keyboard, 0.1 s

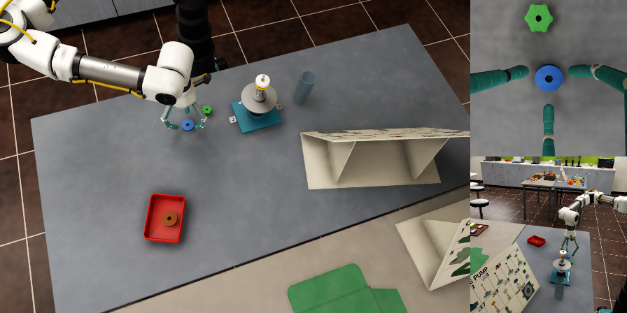R -113 938 495, 0 100 0, 4 0 -100, 58, tips 0 -35 200, 30 17 200, -31 18 199. Base. Camera 1791, 4 93 37, 100 -4 0

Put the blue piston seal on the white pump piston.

> a1 f6 x1
